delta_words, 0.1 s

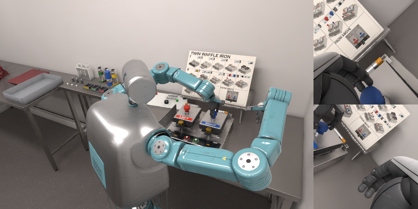R 392 618 748, 0 100 0, 27 0 96, 34, tips 15 22 125, 23 71 126, 6 71 125. L 250 707 981, 2 100 0, -49 1 -87, 40, tips 14 -20 124, 25 -74 125, 5 -76 125. Base. Camera 909, -5 54 84, 100 9 0

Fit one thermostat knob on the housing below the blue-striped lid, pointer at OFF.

R right 0 open 1t500500500m500500500 L right 0 open 5t500503500i499498500m501499500 B500500500
